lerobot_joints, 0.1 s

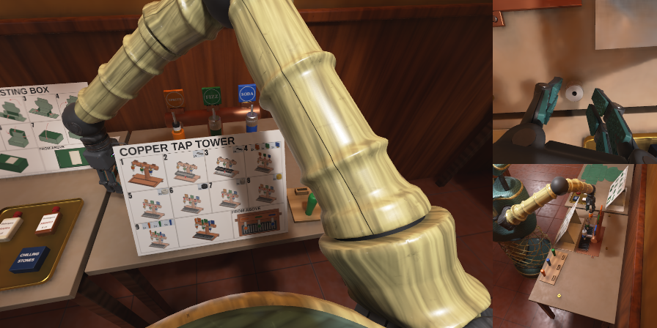R joints 124 0 45 91 -47 -53 6, 728 146 785, 0 0 -100, -83 56 0, 53. Torso joints 468. Base. Camera 126 -33 1321, 66 -29 -69, -40 -92 0
{"j1.pos": 124.1, "j2.pos": -0.5, "j3.pos": 44.6, "j4.pos": 91.0, "j5.pos": -46.7, "j6.pos": -52.9, "j7.pos": 5.6, "grip.pos": 47, "t1.pos": 468.2, "forward.pos": 0.0, "left.pos": 0.0, "turn_left.pos": 0.0}

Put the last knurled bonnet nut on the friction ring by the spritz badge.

{"j1.pos": 123.9, "j2.pos": -0.6, "j3.pos": 44.5, "j4.pos": 91.0, "j5.pos": -46.7, "j6.pos": -52.7, "j7.pos": 5.6, "grip.pos": 47, "t1.pos": 468.1, "forward.pos": 0.0, "left.pos": 0.0, "turn_left.pos": 0.0}
